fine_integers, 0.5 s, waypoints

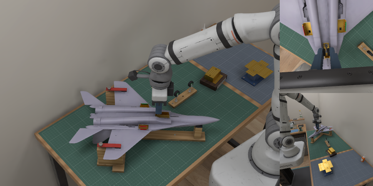R 372 266 153, 0 -1 -100, 79 -61 1, 15. Camera -315 817 1131, 57 -40 -72, -57 -82 0
37155,26558,15311,28093,13859,11,1477

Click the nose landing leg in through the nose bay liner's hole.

37165,26579,15199,28088,13857,-76,0
